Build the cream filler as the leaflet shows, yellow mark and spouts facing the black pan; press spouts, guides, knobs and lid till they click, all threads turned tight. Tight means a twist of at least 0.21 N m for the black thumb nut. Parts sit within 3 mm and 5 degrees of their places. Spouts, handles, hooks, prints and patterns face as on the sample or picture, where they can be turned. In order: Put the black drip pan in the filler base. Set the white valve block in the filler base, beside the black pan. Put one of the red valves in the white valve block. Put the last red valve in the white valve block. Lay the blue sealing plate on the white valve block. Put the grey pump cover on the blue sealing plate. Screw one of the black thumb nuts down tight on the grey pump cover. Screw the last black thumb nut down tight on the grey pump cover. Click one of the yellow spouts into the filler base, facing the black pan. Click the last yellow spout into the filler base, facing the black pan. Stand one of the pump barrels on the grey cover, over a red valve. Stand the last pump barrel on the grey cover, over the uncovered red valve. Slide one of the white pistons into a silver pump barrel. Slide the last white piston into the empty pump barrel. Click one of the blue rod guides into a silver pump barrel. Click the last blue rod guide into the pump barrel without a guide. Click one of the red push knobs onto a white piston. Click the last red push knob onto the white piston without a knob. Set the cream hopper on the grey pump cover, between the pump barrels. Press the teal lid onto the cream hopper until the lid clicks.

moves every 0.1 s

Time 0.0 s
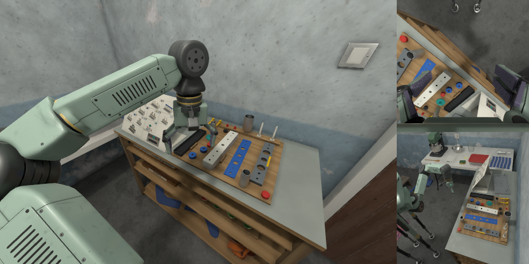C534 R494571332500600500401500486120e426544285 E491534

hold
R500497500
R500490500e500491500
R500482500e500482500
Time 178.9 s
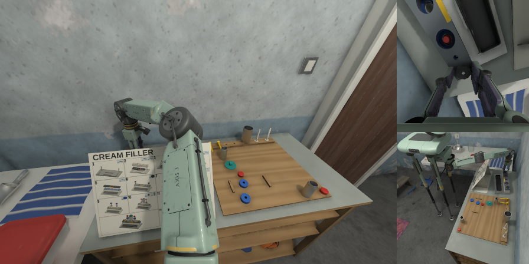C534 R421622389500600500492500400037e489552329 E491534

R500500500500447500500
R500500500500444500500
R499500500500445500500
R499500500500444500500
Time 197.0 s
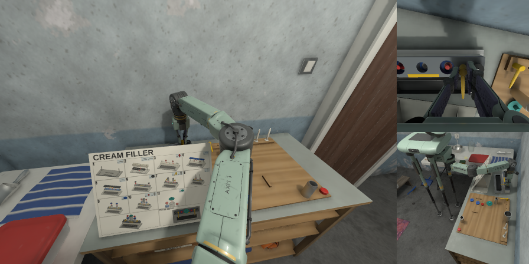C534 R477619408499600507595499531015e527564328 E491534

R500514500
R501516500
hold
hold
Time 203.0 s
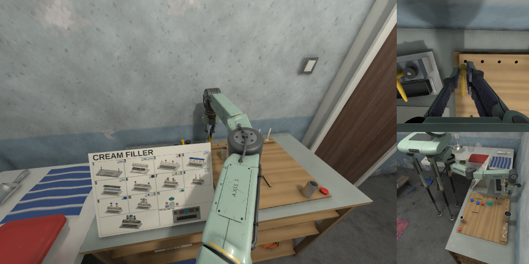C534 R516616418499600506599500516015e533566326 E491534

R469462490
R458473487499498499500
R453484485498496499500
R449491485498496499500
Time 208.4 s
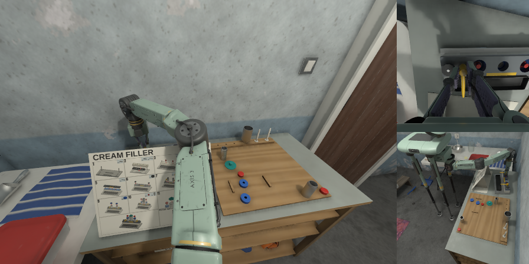C534 R429619392503600500595497531015e495563333 E491534

R500500500
hold
hold
hold
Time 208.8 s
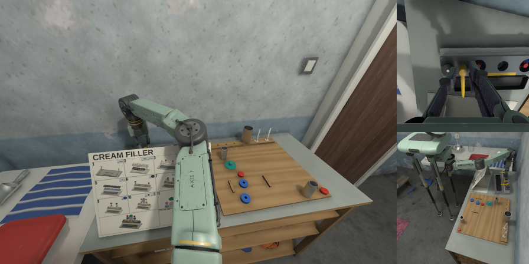C534 R429619392504600501595496531026e495563333 E491534

hold
R500494500
R500487500
R500479496
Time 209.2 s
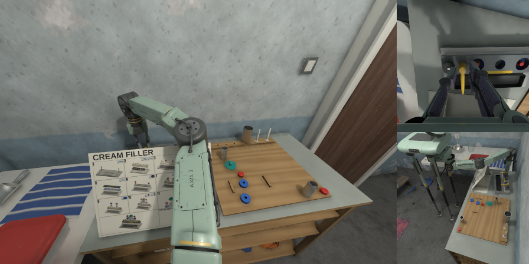C534 R429615392504600501595496530027e495561333 E491534

R501475491
R503481482
R505490473
R505498471
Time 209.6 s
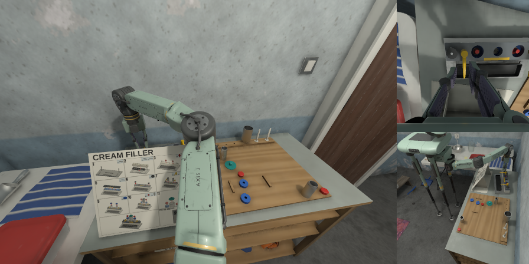C534 R430608383504600501595496531027e500556331 E491534

R504502475
R502502483
R501501490
R501501495
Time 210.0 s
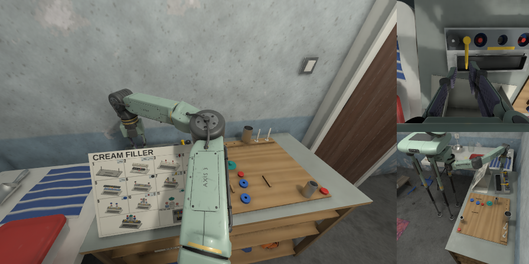C534 R431609376504600501595496531027e506554330 E491534

hold
hold
hold
B501499500
B503494500
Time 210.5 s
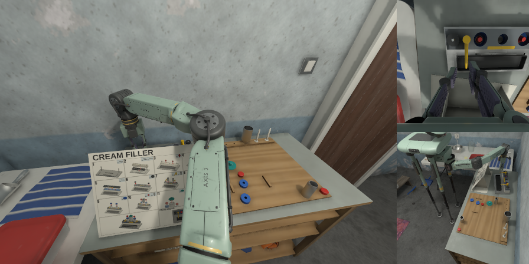C534 R431609376504600501595496531027e507554330 E491534

B505488500
B508482501
B512477501
B515471501
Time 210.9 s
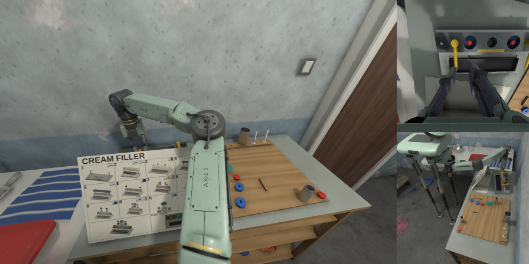C534 R431609376504600501595496531027e507554330 E491534

B516467500
B517465501
B519462501
B520460501
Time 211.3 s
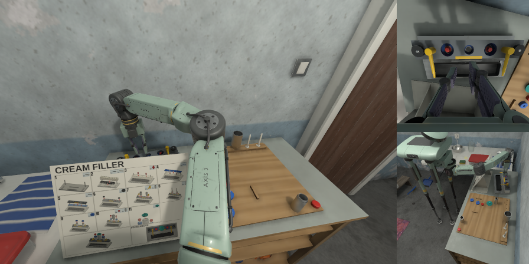C534 R431609376504600501595496531027e505554329 E491534

B520458501
B519459501
B519460501
B518463501
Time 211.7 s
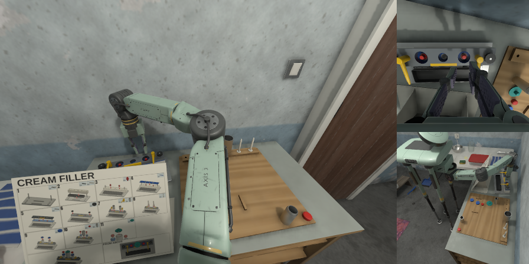C534 R431609376504600501595496531027e505554329 E491534

B517466501
B515470501
B513474500
B511479500
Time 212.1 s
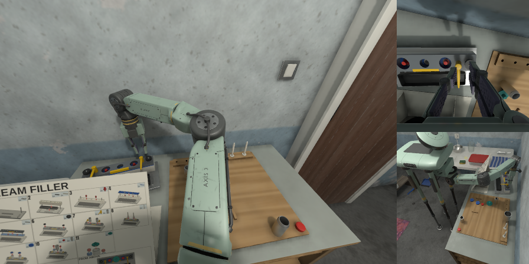C534 R431609376504600501595496531027e507554330 E491534

B508484501
B504490501
hold
hold
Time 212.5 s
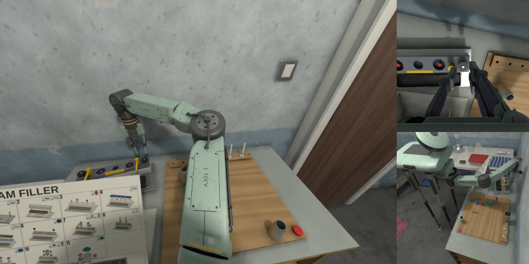C534 R431609376504600500595496531027e506554330 E491534

hold
hold
R500500500
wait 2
E508506
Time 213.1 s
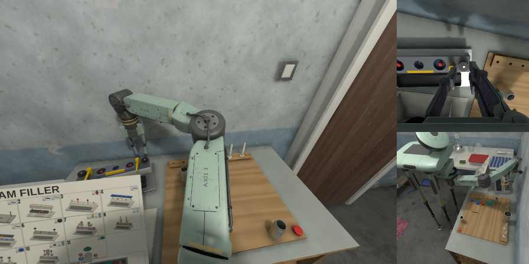C534 R431609376504600501595496531027e507554330 E491534

E531521
E557539
E573550
E568547
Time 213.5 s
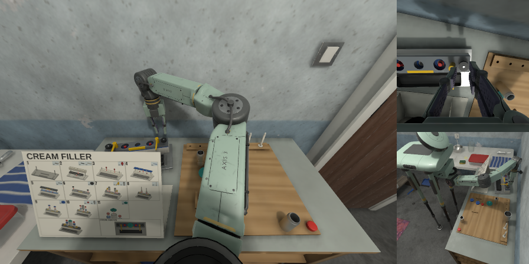C540 R453607385504600500599496517027e521552329 E500539

hold
hold
hold
hold
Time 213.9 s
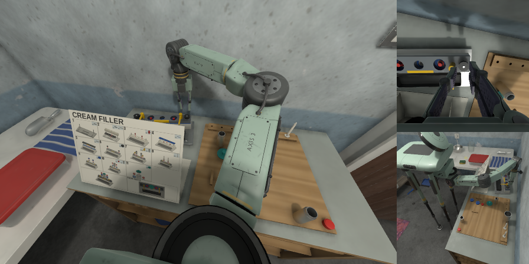C547 R484604392504600499600496497027e540549324 E511547

hold
hold
hold
R506500494500499500522
R513499486500498500500
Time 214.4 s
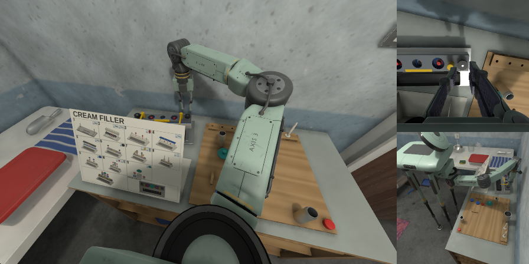C547 R485604391504600499600496498027e542549323 E511547

R523498474500497500500
R531498465500496501500
R535499460500495501500
R536498459499494500500
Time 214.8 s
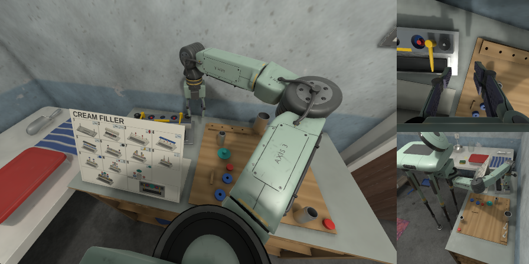C547 R499604375503600500600497505049e557547311 E511547

R537498459499494500500
R536498459499495500500
R537498457499495500500
R537498458499495500500
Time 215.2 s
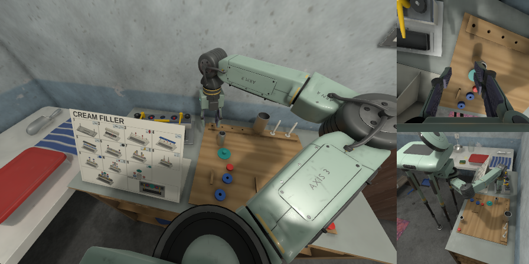C547 R513603359503600501599497512049e573545293 E511547

R537499459498494501500
R536498459498494501500
R537498458499495500500
R537498459499495500500
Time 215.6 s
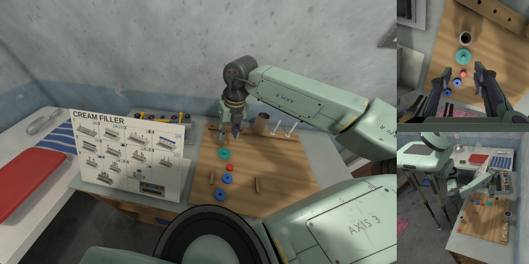C547 R531602338502600501598498521048e584548270 E511547

R537499459499494500500e516515447
R537499458499494500500
R537498459499495500500
R537498459499495500500
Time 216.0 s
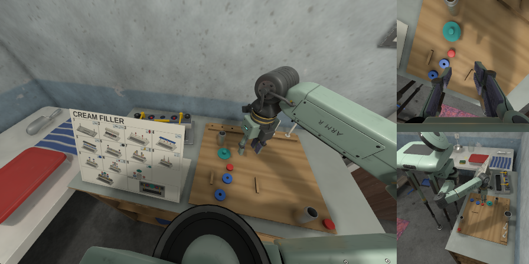C547 R547601320502600501596498529049e590555246 E511547

R537498459499495500500e495503439
R537499459499495500500e488496438
R537498458499494500500e482494439
R536498459500494501500e481503445
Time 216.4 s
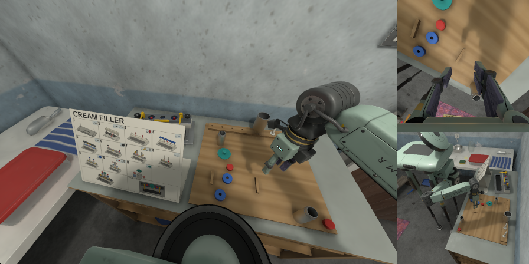C547 R563601302501600501593499537049e585555219 E511547

R537498459500495500500e485520452
R536499459499495500500e487527460
R533499463499495500500
R529499468499496500500
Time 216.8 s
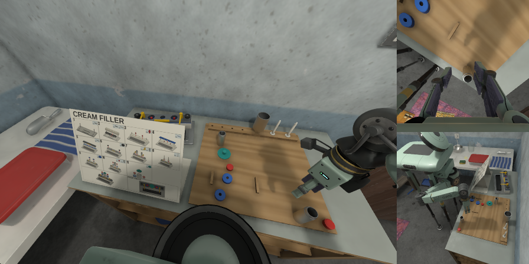C547 R578600285500600501590499544049e578564199 E511547

R523499475499496500500e493521484
R516501482499496500500e500528495
R513509486e503539499
R512517487e501542500
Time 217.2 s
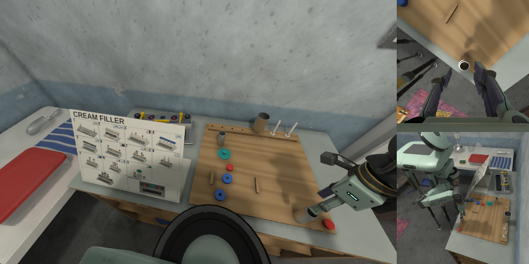C547 R585603277500600501588500548049e576578195 E511547

R508518492e499530499
R502513498e499515499
R500507501e501507502
Re501503501
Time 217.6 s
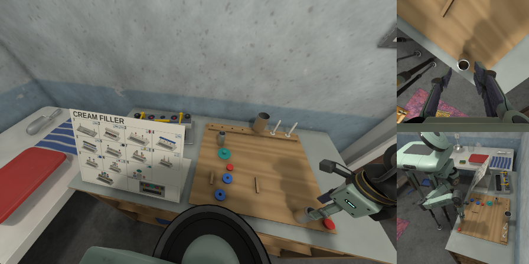C547 R586607275500600500588500548049e576586195 E511547

hold
hold
R500507501
R501513501
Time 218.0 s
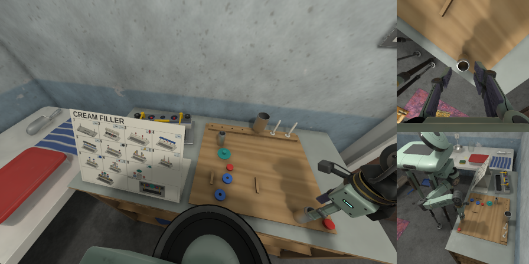C547 R586609276500600500588500548048e576587195 E511547

R501512500
R500505500
hold
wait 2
R500500501 B500501499
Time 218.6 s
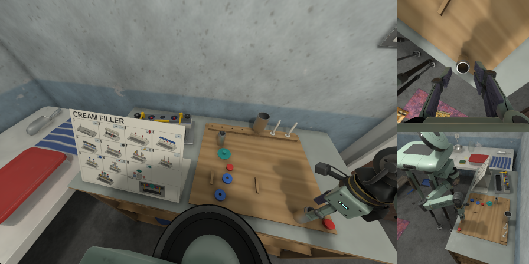C547 R586612276500600500588500548049e576589195 E511547

R499500504500499500500 B499502495
R498500508500498500500 B498504490
R497500511500497500500 B497505486
R497500513500496500500 B497507483
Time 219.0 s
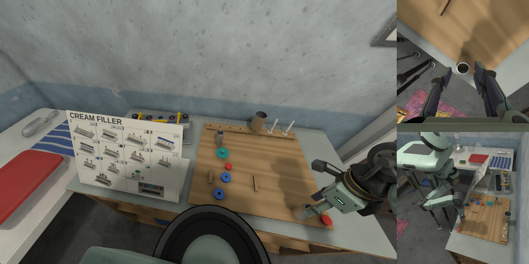C547 R586612278500600500587500549049e577588196 E511547

R497500514501496500500 B496507482
R496499513501497500500 B496507482
R497499511500497500500e507501512 B497506485
R498500508 B498504489
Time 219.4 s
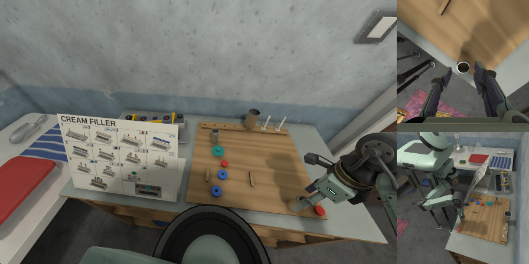C547 R584611284500600500584500554049e580588202 E511547

R499501504500499500500
R500500501
hold
hold
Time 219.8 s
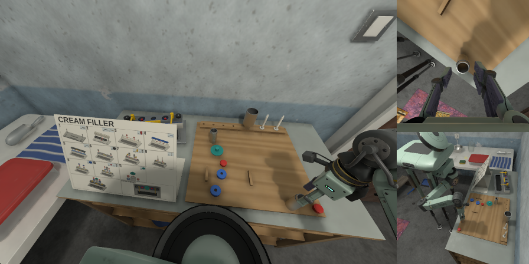C547 R584611285500600500583500555049e581588203 E511547

hold
R500501500
R500508500e497495494
R500515500e495489490
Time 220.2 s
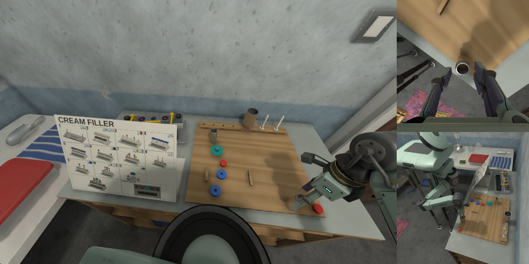C547 R584613285500600500583500555048e581587202 E511547

R500522499e494490490
R500525500e494491490
R500521500e495493492
R500513499500500500500e497493496
